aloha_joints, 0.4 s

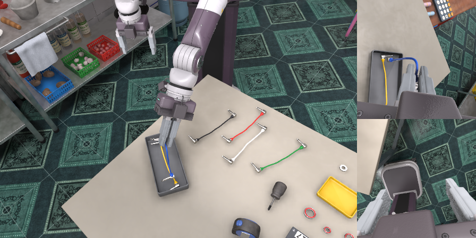R joints 5 8 45 100 0 28 -5, 386 -220 220, 0 0 -100, 0 -100 0, 94. L joints -20 78 6 32 1 21 44, 749 -60 209, 65 -24 -72, 23 -84 49, 9. Torso joints 817. Camera 1136 94 832, -59 -17 -79, -15 98 -9
[-0.346, 1.353, 0.113, 0.551, 0.009, 0.358, 0.769, 0.10, 0.095, 0.132, 0.782, 1.740, 0.000, 0.486, -0.095, 1.00, 0.817]

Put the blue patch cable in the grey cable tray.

[-0.344, 1.466, 0.142, 0.500, 0.002, 0.165, 0.769, 0.00, 0.095, 0.133, 0.782, 1.740, 0.000, 0.487, -0.094, 1.00, 0.817]
